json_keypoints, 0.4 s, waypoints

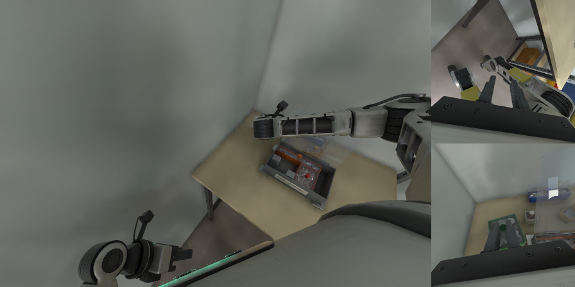R 476 -388 915, 53 -62 -58, -76 -65 0, 14. L 163 60 816, -9 -56 -82, -37 -75 55, 32. Base. Head -18 50. Camera 113 -24 1340, 61 -20 -77, -31 -95 0
{"right": {"points": [412.6, -314.0, 984.1, 489.2, -377.3, 914.8, 463.4, -399.3, 914.7]}, "left": {"points": [173.6, 127.1, 914.6, 153.4, 40.1, 830.3, 172.8, 79.0, 801.6]}, "base": [0.0, 0.0, 0.000], "head": [-0.314, 0.878]}

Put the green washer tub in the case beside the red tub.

{"right": {"points": [324.0, -294.6, 1003.8, 395.3, -362.8, 934.6, 380.0, -375.8, 934.6]}, "left": {"points": [173.2, 127.2, 914.3, 153.8, 40.1, 829.9, 173.2, 79.2, 801.3]}, "base": [-0.1, 0.0, 0.000]}
